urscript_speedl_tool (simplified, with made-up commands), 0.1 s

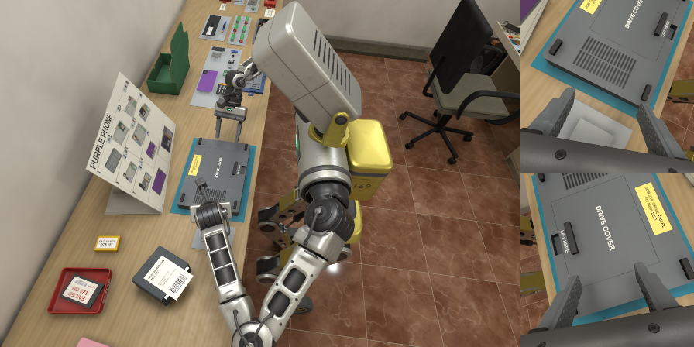R -70 856 767, -13 83 -54, -97 0 23, 64. L -97 837 455, -8 82 57, 99 -1 14, 75. Base. Camera 951, 5 82 58, 100 -6 0

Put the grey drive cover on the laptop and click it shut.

right: speedl(in_tool([-0.159, 0.013, -0.153, -0.16, 0.05, 0.22]), a=5)
right: rq_move(94)
left: speedl(in_tool([0.000, 0.000, 0.000, 0.00, 0.00, 0.00]), a=5)
left: rq_move(80)
set_base([0.000, 0.000, 0.00])
